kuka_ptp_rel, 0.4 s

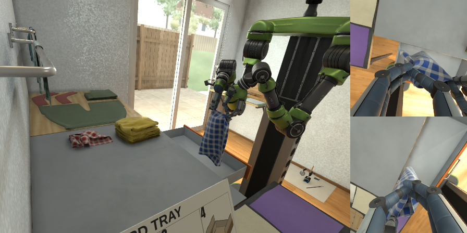R joints -9 6 139 13 -98 164, 480 -140 1102, 17 0 -99, -85 -51 -15, 0, tips 0 -4 143, 12 -3 143, -12 2 146. L joints -27 18 124 29 -106 140, 479 -30 1101, 16 -1 -99, 15 -99 3, 0, tips 0 8 143, 12 -1 145, -12 -1 145. Torso joints 678. Base. Camera 1218 458 1382, -59 -72 -36, -80 59 12

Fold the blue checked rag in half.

R: PTP_REL {A1 0.20, A2 -0.65, A3 -1.98, A4 0.13, A5 1.47, A6 -0.46}
R: GRIP(0.2)
L: PTP_REL {A1 0.35, A2 -0.53, A3 -1.99, A4 0.34, A5 1.42, A6 -0.66}
